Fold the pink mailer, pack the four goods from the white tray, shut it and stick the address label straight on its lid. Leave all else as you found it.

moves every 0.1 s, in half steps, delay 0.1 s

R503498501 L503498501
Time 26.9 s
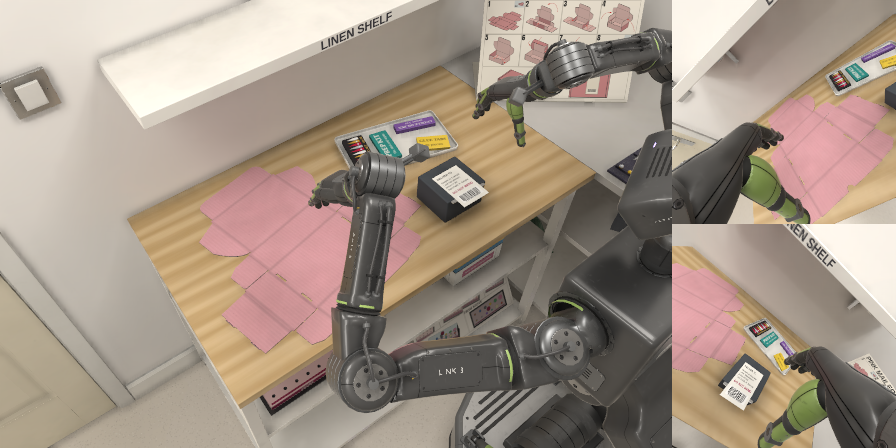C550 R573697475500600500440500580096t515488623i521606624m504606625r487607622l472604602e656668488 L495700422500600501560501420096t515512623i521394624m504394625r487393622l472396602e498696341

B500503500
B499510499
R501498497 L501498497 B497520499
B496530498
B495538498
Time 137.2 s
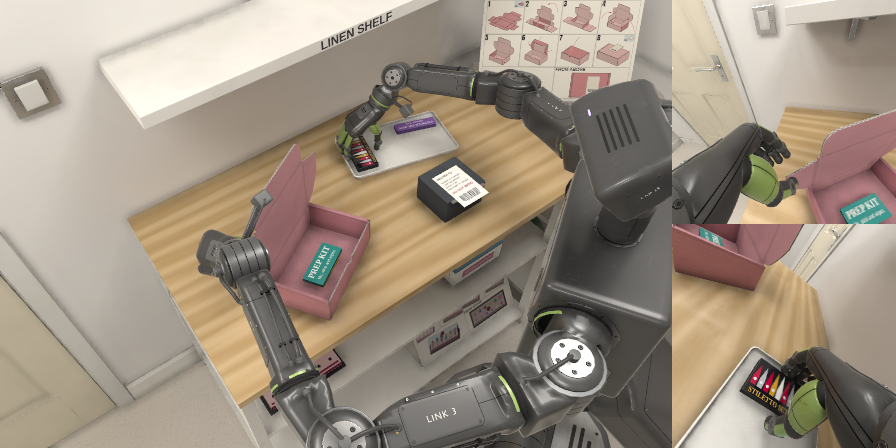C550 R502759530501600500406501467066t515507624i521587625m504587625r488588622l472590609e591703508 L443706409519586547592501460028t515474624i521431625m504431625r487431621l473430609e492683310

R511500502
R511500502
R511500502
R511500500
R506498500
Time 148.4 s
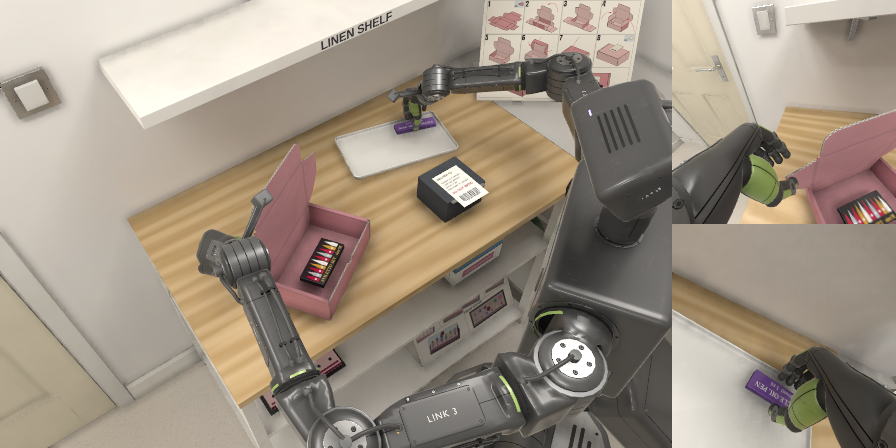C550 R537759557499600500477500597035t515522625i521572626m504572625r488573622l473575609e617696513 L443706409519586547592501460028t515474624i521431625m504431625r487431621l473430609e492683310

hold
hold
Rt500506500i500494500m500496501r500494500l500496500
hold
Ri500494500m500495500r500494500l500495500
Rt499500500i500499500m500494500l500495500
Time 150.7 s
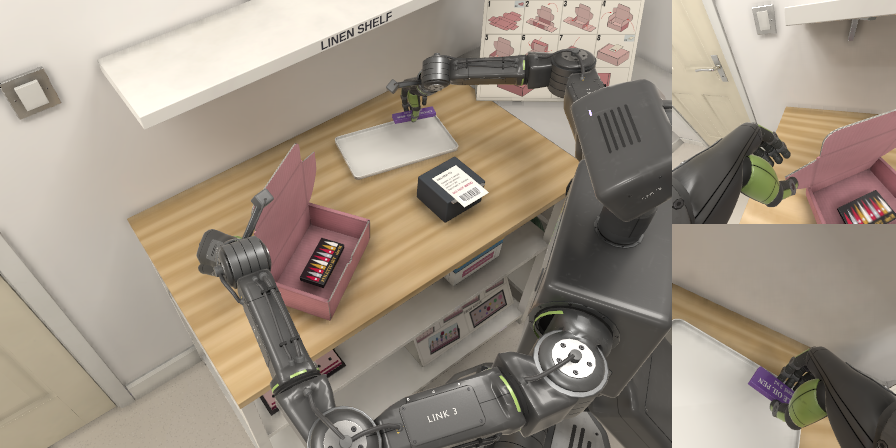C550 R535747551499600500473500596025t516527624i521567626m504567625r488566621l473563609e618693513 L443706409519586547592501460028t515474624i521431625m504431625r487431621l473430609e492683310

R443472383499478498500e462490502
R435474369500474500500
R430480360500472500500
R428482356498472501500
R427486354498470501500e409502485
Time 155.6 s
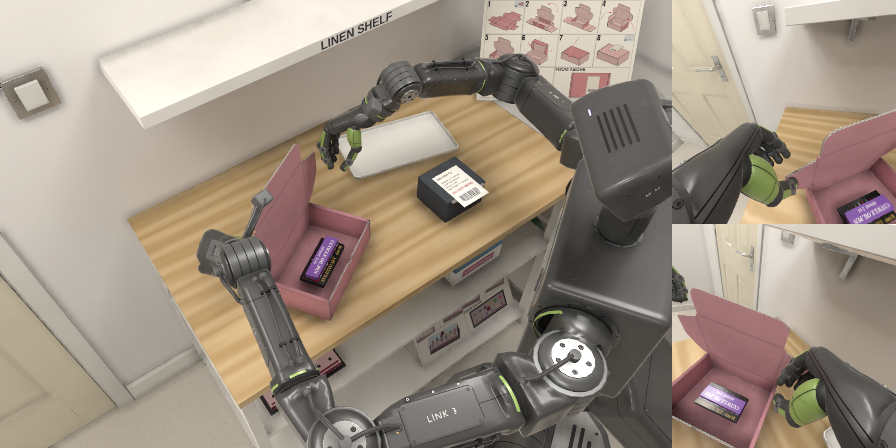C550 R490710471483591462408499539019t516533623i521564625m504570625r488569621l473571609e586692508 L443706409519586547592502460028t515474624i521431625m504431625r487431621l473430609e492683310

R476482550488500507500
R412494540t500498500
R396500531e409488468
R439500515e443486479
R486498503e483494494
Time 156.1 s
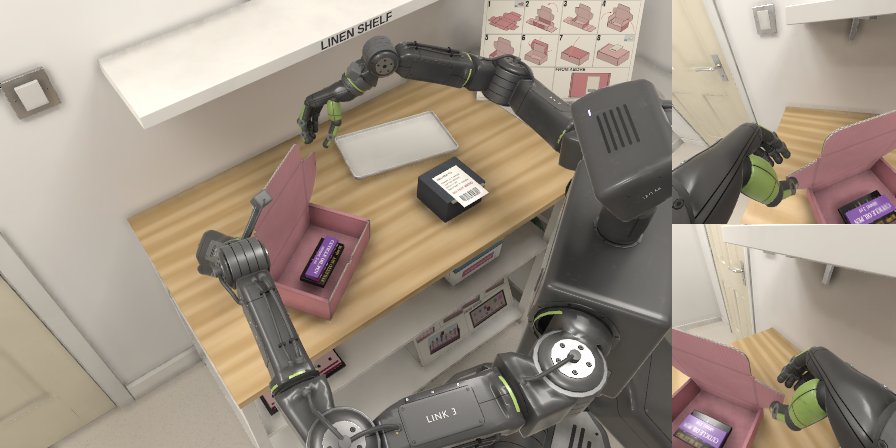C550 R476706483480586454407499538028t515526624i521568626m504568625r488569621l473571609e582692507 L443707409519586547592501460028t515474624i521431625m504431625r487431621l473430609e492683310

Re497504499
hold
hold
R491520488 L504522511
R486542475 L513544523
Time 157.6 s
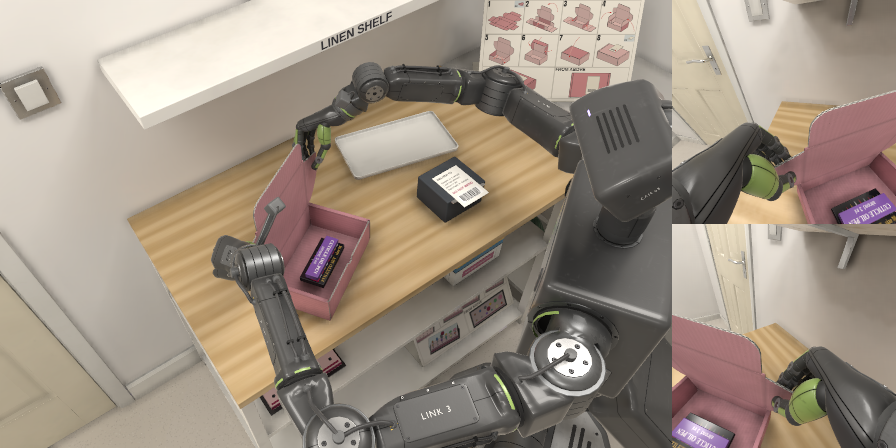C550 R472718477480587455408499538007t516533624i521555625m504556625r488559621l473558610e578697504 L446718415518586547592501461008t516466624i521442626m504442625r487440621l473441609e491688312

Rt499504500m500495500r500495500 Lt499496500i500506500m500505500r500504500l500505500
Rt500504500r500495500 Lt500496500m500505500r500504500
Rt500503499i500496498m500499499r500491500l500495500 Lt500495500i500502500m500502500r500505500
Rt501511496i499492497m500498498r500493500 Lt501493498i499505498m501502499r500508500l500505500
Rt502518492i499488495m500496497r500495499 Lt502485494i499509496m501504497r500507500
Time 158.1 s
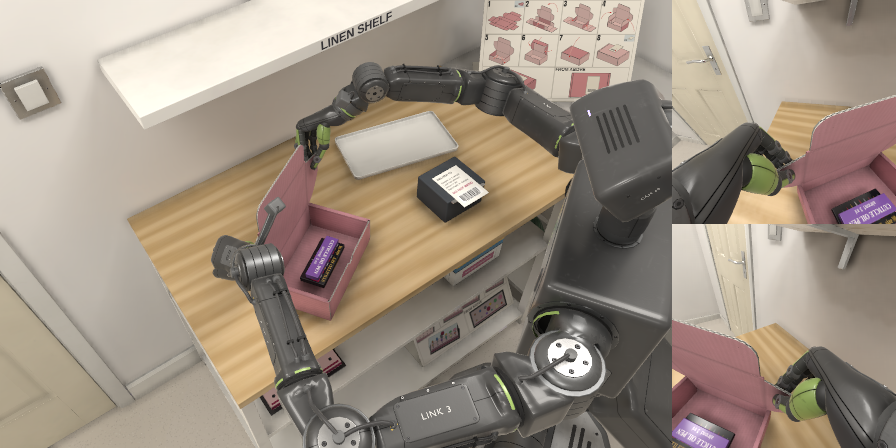C550 R472718477480587455408499538001t515536625i521551626m504552625r487551622l472551610e578697504 L446717415518586547592501461000t515462625i521447626m504447626r487447622l473447609e491688312

Rt503522491i499488495m500496498r501497498 Lt502479490i499513494m501506496r501503499
Rt502521492m500496498r501496498 Li499512495m500505497r501503498
Ri498488495r501497499 L502498499t502478491i499513495m500505498r501503499
Lt502479492r500502499
R504498499500506500500 L504498499500494500500
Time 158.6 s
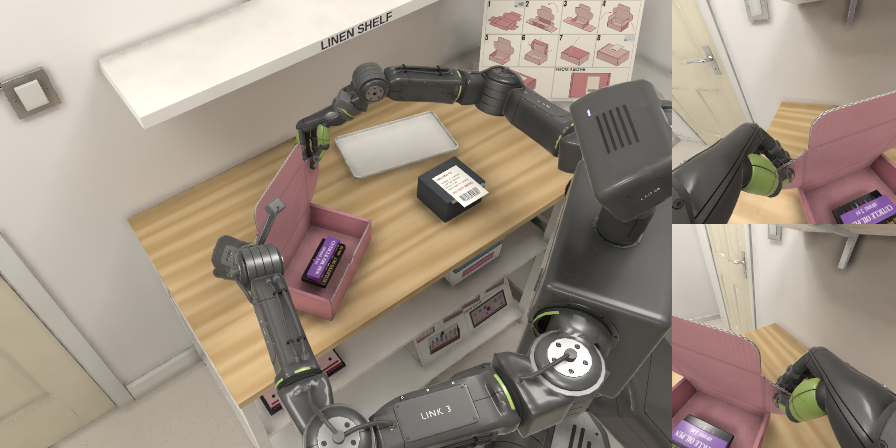C550 R472718477480587455408499538000t515537624i522550626m504551624r487549622l473549610e578697504 L446718415518586547592502461000t515461624i521448626m504448625r488450622l473451609e491688312

R512498493497530499500e498500501 L514500497499470496500r500503498e499506503
R521500488497556497500e505504502 L523500493498444494500e498508507
R527500481494576496500e495498498 L532500494500424494500e494510524
R528502477492586495500r501495498e473494487 L535500495503414490500e485504546
R524502472488590496500e449496472 L537502501506410487500e483498568
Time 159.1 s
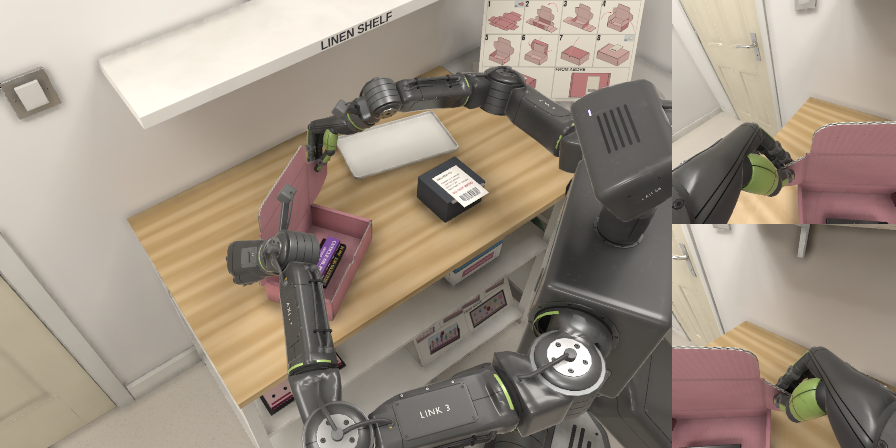C550 R476718475464586465433503574000t515537624i521549625m504551624r487551623l473549610e579697505 L450718413500586551600497504000t515462624i522450625m504448625r487448622l473451609e490689314

R520504467483588496500e437500464 L537504507507410485500i498510496r502505498e488496588
R516504464485574493500 L537504512505426485500e490496587
R512504463488552490500 L534504515501448485500
R505504464490538491500 L528506517499462487500
R501504463493530494500 L525506520499468492500i499513495r500503498
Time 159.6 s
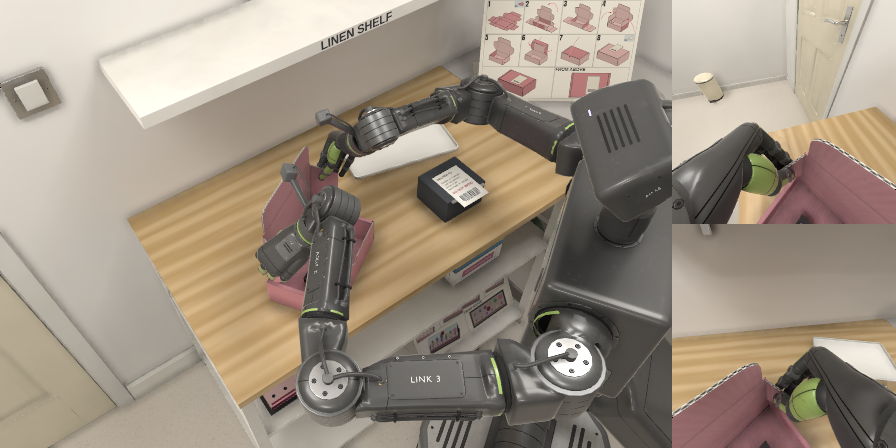C550 R480719470451585483493515599000t515538624i521551626m504551624r487549622l473549610e566696497 L457719415478585547576485563000t515461624i521448626m504448625r488449622l473451609e488688332

R497506465499524496500 L523506521499476496500e504516554
R496506467502516499500 L519506521497482499500e504516545
R506512470503508503500t500517493m501497499 L521514511501490502500e503510525
R523522470502500506500 L534524500505498507500
R535534469504494509500 L545534489506506511500t499481492m500503499r500499501
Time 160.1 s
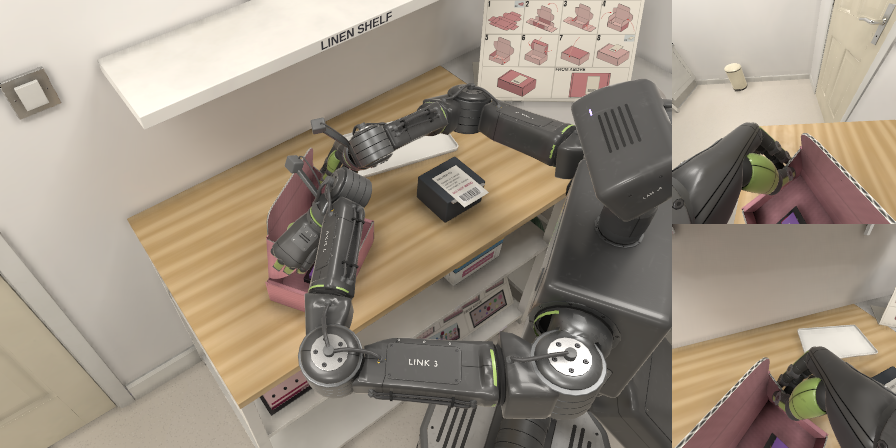C550 R481719465447585495512514598000t518539624i521555627m504550624r488545621l473549610e558696490 L462719417468585542562486577000t517460624i521445627m504449625r488452620l473451609e488690343

R540544470502490512500 L546544485506510511500
R541552474502488512500t498516493i498482493 L543550484506510511500
R538556477502488512500e536532521 L539554485507510512500
R532556482504488511500 L534554487507510512500
R527552486504490511500 L530548489506510511500
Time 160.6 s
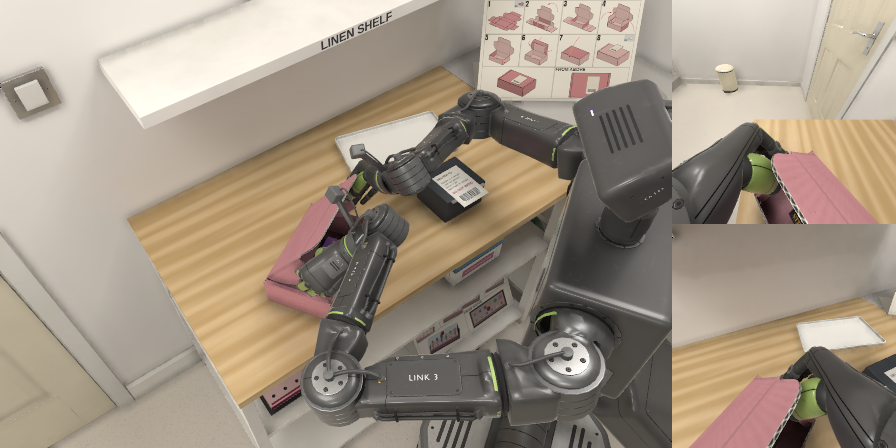C550 R492730461437577495505511599000t517539624i520555627m505550624r488545621l473549610e566705495 L472730412459577549568490573000t517460624i522445627m504449625r488451621l473451609e488698337

R521546488504492509500e526540505 L522542491505508509500t498481492i498517493r500501500
R514540492502494506500t497516493i500481492 L517536494503506507500e503516490
R508528493501494502500 L512526498501504504500
Ri499482493 Li499518493
R500508494
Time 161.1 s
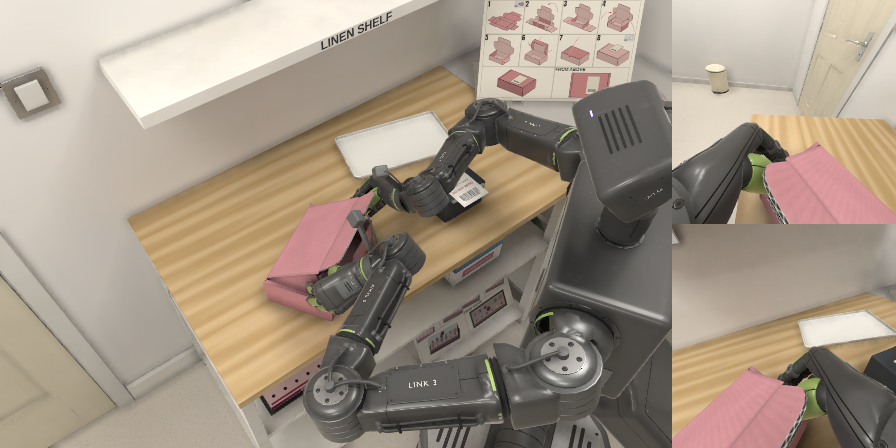C550 R496738460430571495501507600000t518539623i523555627m505550624r488545621l473549610e572712497 L475738410455571553571493570000t516460624i520445627m504448626r488452621l473451609e489704333

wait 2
Rt496511496i499486495m500498499 Lt499487495i500513495m500503498
Rt499503499i500496499m500499500 Lt500496499i500504499m500501500
Rt500499500i500501500m500501500r500501500l500501500 Lt500501500i500499500m500499500r500499500l500499500
Rt500497500i499504500m500504500r500504500l500504500 Lt500503500i499496500m500496500r500496500l500496500
Rt499494500i500505500m500507501r500507500l500506500 Lt499505500i499494500m500493500r500493500l500494500
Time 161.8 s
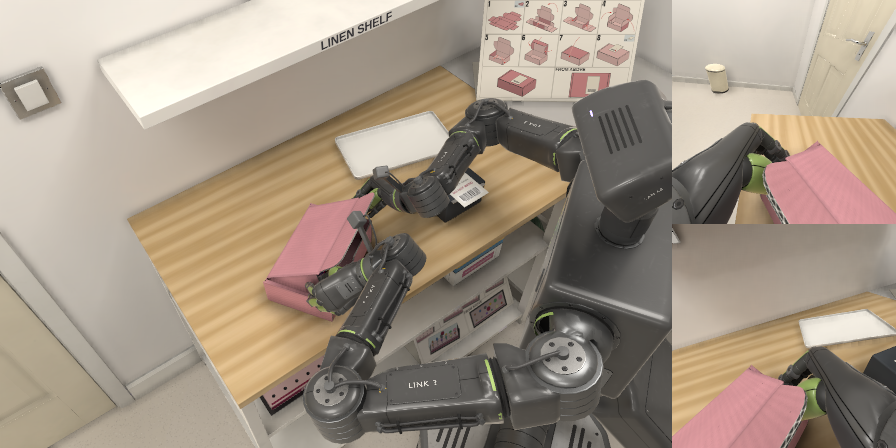C550 R496738460430571495500507600000t519538624i522556627m505551625r488546621l473549610e573712497 L475738410455572553571493570001t517461624i521443627m503447626r488452621l473451609e489704333

R499500496t498486500i500515498m500512500r500517502l499515500 Lt499515500i499487499m500487500r500483501l499484500
Rt497487501i500515497m500512501r500514501 Lt499510500i500491497m501488499r500486501l499487500
Rt498494501i499514496r500508500l499512500 Li501493497m501491499r500489501l500492500
Rt498501500i500503498r499507500l500507500 Li501500499m500497500l500494500
Rt499503500i500497501 Li500502501m500501500
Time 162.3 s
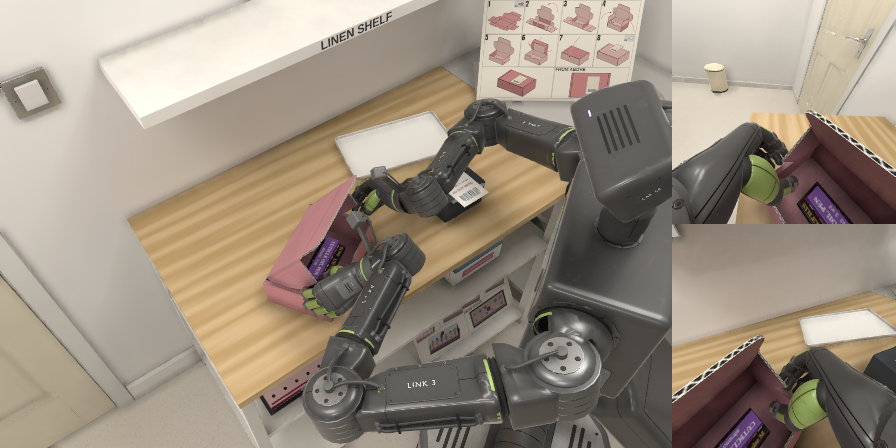C550 R496739459431572494499508600028t516525624i521571625m505565625r488562621l472565610e572712497 L475739411456572553572492569026t515473624i520431625m504433625r488435622l472436609e489704333

Ri500494501 Li500503501l500496500
Lm500501500
R506492498502498499500m499501500 L505492496500502500500
R521466492503488497500 L520466490496512500500
R535444495507478495500 L526442477490524502500
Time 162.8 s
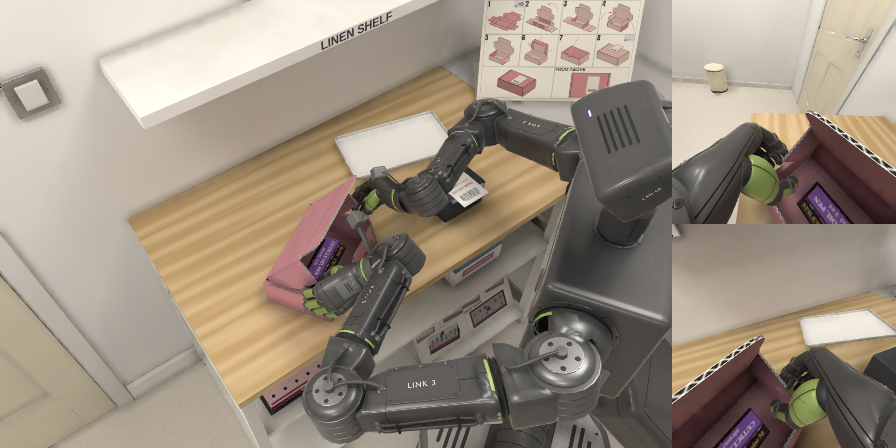C550 R496739459432573494499508600024t515527624i521567625m504566626r487567622l472568610e572712497 L476739410457572554572492569025t515473624i521434626m504434625r488433622l472431609e489704333

R535446530514466497500 L499444453488534509500e501452418
R517454562520456497500t500493500i500507500m500507500r500507500l500507500 L461462438487544511500t500495500i500506500m500505500r500506500l500505500e517454370
R473440564527442481500t500481500i500519500m500517500r500518500l499519500 L424480452484556504500e534476354
R430420546534430466500t500470500i500529500m500523501r500528500l500524498 L398490473481566494500i500506500m500505500r500506500l500505500
R411410532536426461500t500469499i500532499m500529501r500531500l500524494 L389496489483568489500t500496500i500506500m500505500r500506500l500506500
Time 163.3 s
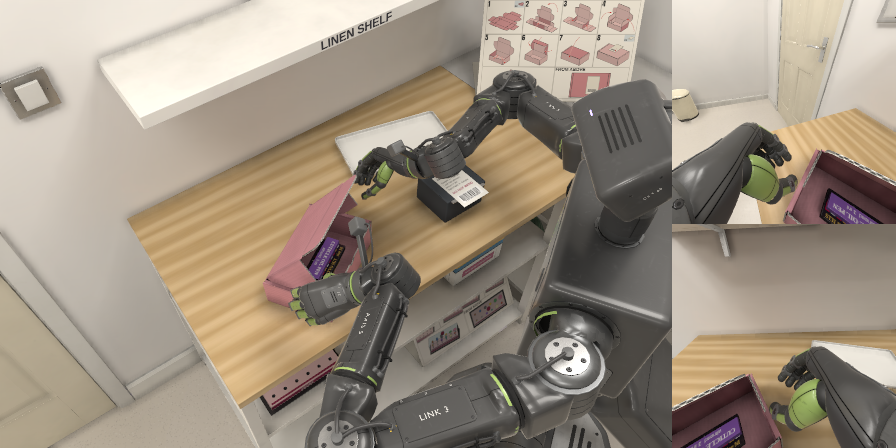C550 R500725468442580483464494593038t515521625i521574626m504573626r487574622l472576610e587699508 L472728400473578557592502540018t515470624i521438626m504437625r488437622l472435609e492694309

R413416518536428461500m500522500r500522499l502513495 L394496502488566490500t500496500i500506500m500505500r500506500l500505500
R423426510533432464500t500488498m500516498r500512499l501508496 L407494514491560493500t500496500i500506500m500505500r500506500l500506500
R432438502530438467500l500507496 L417494523493556494500t500496500i500506500m500505500r500506499l500506500
R444450500528448472500 L428506536500550496500t500496500i500505500m500505500l500506500
R454460496524458478500l499505497 L437524549505544496500t499496500m500505500r500503500
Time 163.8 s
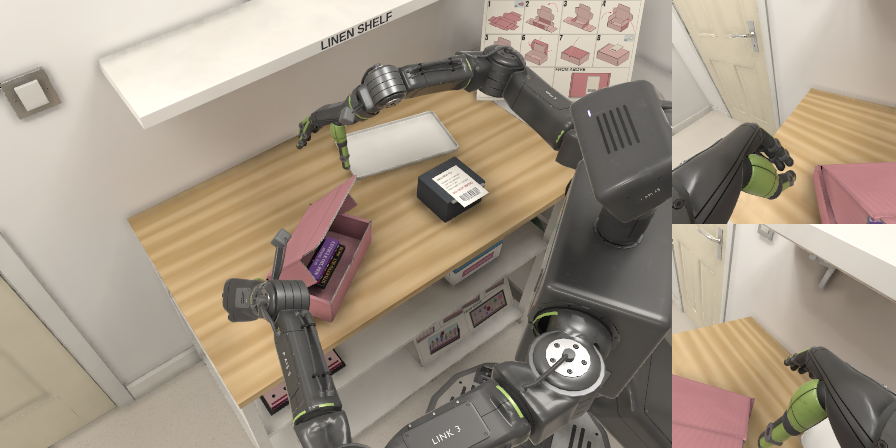C550 R479706473485598488413493550096t515488623i521604625m503606625r487606622l473599605e574681502 L446728401513585551598495483004t516464624i521446626m504444626r488446622l472443609e495690302

R467474498515470484500 L458554563509536496500t499495500m500504500
R476482498509482490500 L480580578511532496500t500495500
R474490478505490496500e467482470 L509590584507526497500t500497499i500503499m500502499e490556587
R466496444 L535582585504520499500t501492497i500505498m500502499
R457500409 L535554557502510499500t501495498i500504498
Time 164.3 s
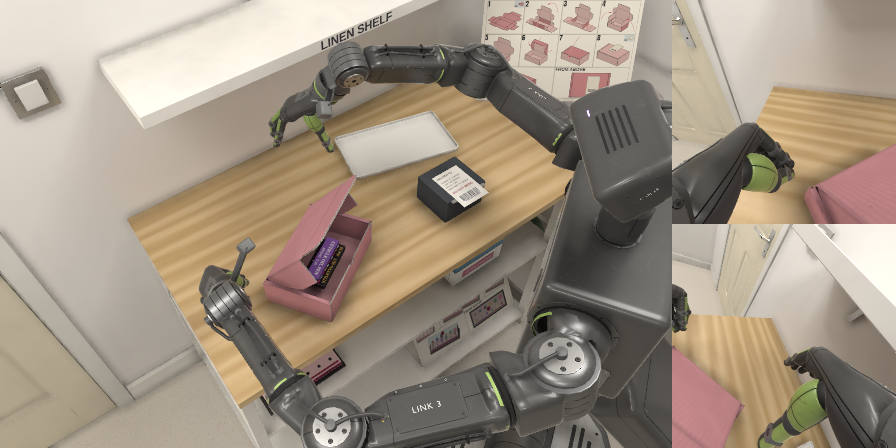C550 R470699471500600499403501526096t515488623i521604625m503607625r487607622l473601604e562674493 L437742418533581549587495451000t515459625i521448626m504450626r488449622l472447609e490700322

R450502384 L520522524500504500500t501496499
R450504375 L505502502i499503499
R458508385e445492416
R475508424
R493502471
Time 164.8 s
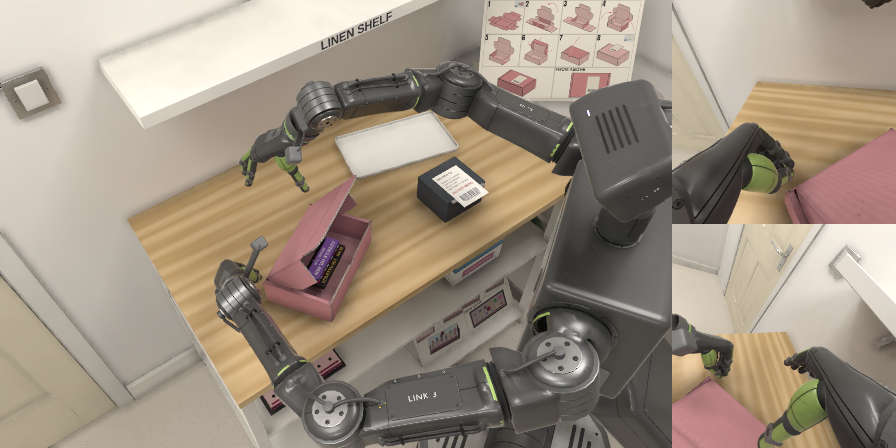C550 R457701442501600500403501525096t515488623i521604625m503607625r487607622l473601604e547672473 L441749425535581547584495446000t515459624i521449626m504450625r488449622l472447609e490704328

R502498499
hold
hold
hold
R504498499
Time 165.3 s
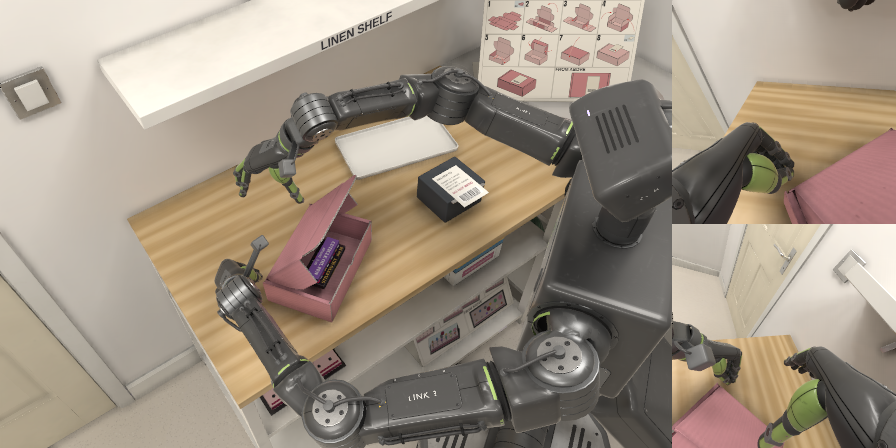C550 R456701439500600500403500525096t515488623i521604625m503607625r487607622l473601604e545672470 L441749426535581547584495446000t515459624i521449626m504450625r488449622l472447609e490704328

R504498499
hold
hold
R537510486503500507500 L518502530500506500500
R571522469506502515500 L532504556500514500500
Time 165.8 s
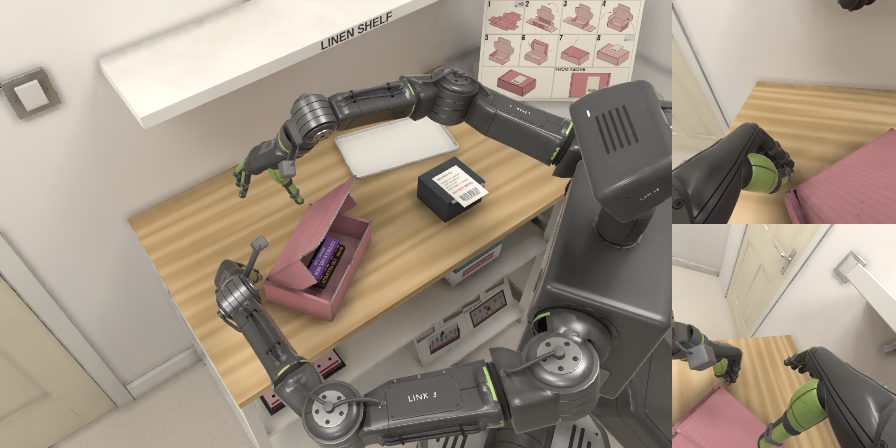C550 R457701438500600500403500526096t515488623i521604625m503607625r487607622l473601604e545672470 L441749426535581547584495446000t515459624i521449626m504450625r488449622l472447609e490704328

R583536466504502516500 L539504569500516500500
R579546470502500512500e524520540 L536504561500514500500
R570560471502500506500e518526530 L534504549500512500500
R562570472501500502500e512530521 L530502540500510500500
R553580476 L522502524
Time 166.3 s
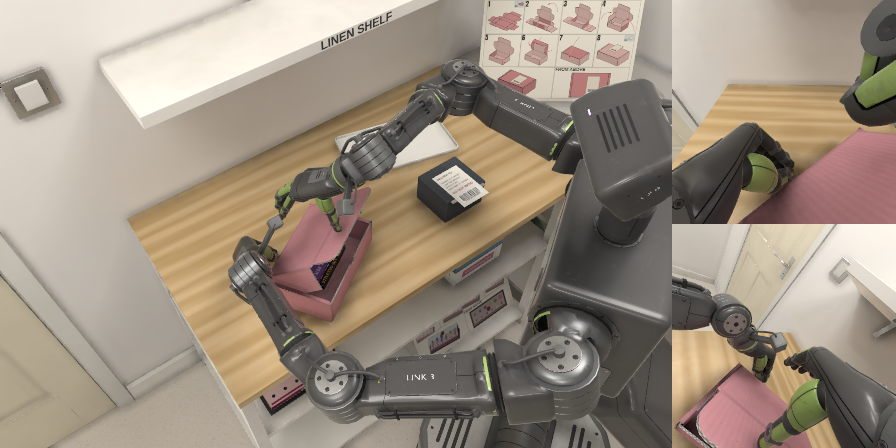C550 R476714430488599504404488526096t515488623i521604625m503607625r487607622l473601604e552677483 L450751441541581542576494435000t515459624i521449626m504450625r488449622l472447609e490707341

R544582481 L510498509
R537590484
R529592487
R521580492499498496500t501500500e503540501
R515564494499500492500
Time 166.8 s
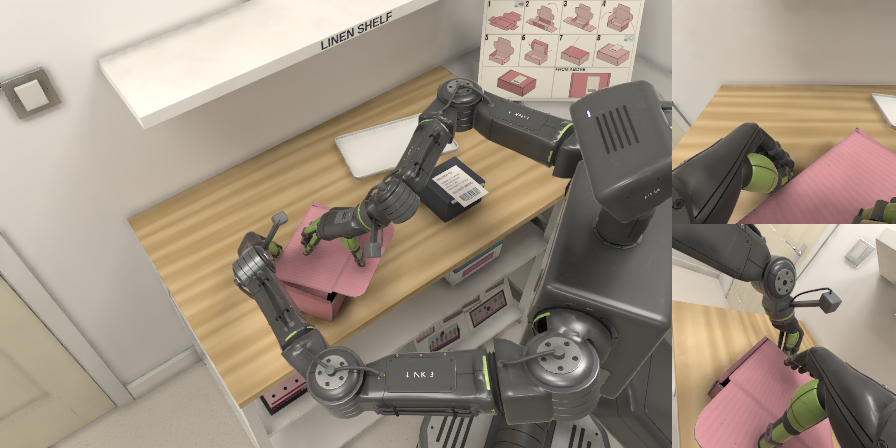C550 R486738426489599503404489526096t515488623i521604625m503607625r487607622l473601604e553689485 L452752444542581541575494434000t515459624i521449626m504450625r488449622l472447609e490707343

R507544497500500500500 Lt500497499i500503499
R504532499502500512500
R501522502506500521500
R500524504509500522500m501500501
R500522504506500515500 Lt501496499
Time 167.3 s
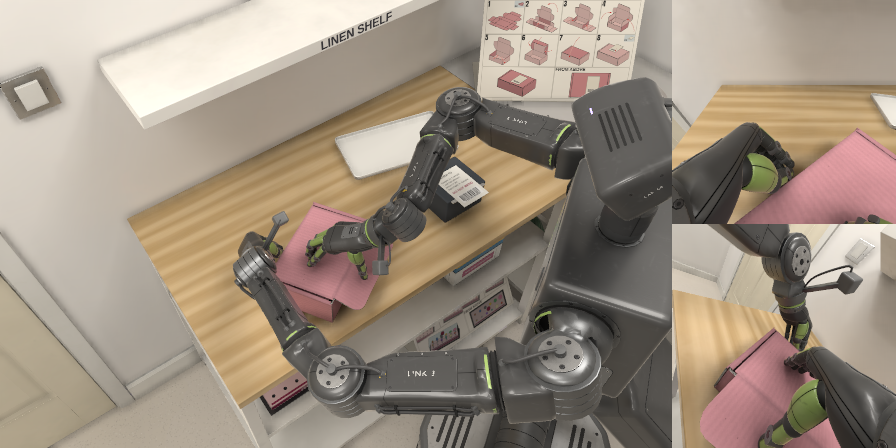C550 R486746425481598505405481526096t514487623i521604625m503606625r487607622l473601604e554695485 L452751443542581541575495434000t515459624i521449626m504450625r488449622l472447609e491707343

R505514502503500507500
R523500493504500509500i500502499
R545486483503500514500m501498500e501498502
R557474476506500521500t501503501
R561466475507500525500m500499500
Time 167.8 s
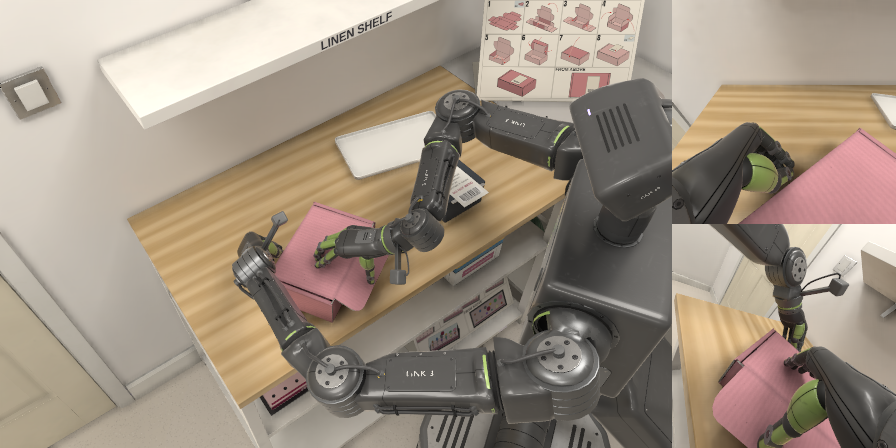C550 R491746423471595508408470525096t515487623i521603625m505606625r487607622l473601604e554697485 L452752444542581541575494434000t515459624i521449626m504450625r488449622l472447609e491707343

R540468482504500509500m499500500
R511474496498500488500t499500500
R494480502494500479500t499499500
R493486503495500481500i500503499
R496490501496500489500
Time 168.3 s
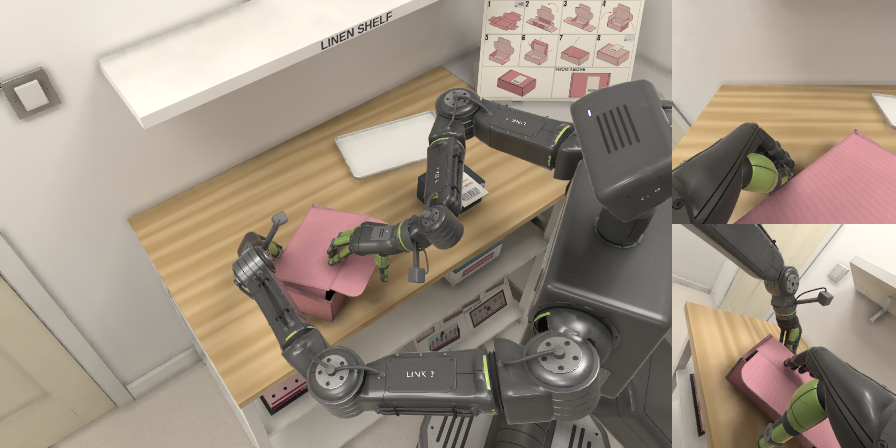C550 R497740421474596508407473525096t515488623i521602625m504606625r487607622l473601604e554696485 L452752444542581541575494434000t515459624i521449626m504450625r488449622l472447609e491707343

hold
hold
hold
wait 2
R501500502 L503498501
hold
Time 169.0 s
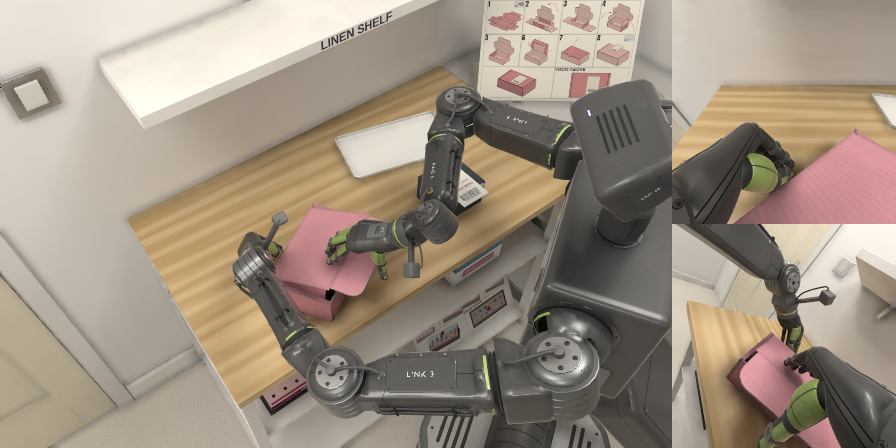C550 R497739421477597506406476525096t515488623i521604625m504606625r487607622l473601604e554695485 L452752444542581541575494434000t515459624i521449626m504450625r488449622l472447609e491707343

R503498501
hold
hold
hold
Lt500497499
hold
hold
Lt501496499
hold
hold
Lt501497499
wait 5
R500494504500502494500 L505496502500502500500
R495490508498504488500e498482501 L507496506
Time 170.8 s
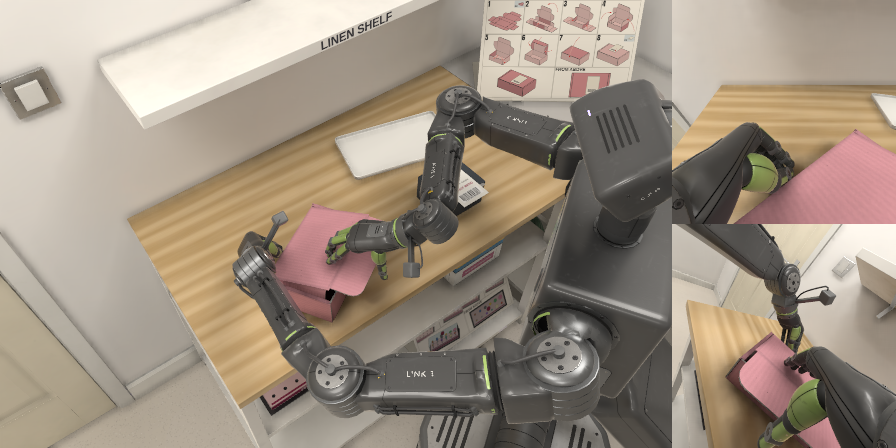C550 R497739421478597506406477525096t515488623i521604625m504606625r487607622l473601604e554695486 L452752444542581541575494434000t515459624i521449626m504450625r488449622l472447609e491707343

R480494514496504489500 L507498508501502502500
R467498519 L508498505501502502500e500498506
R467496519503500507500 L506498504500502500500e502494506
R474490516509500522500t500505502i500501500m500499500r500499500l499502499 L505498502t501497499
R477492513508500527500t499510504
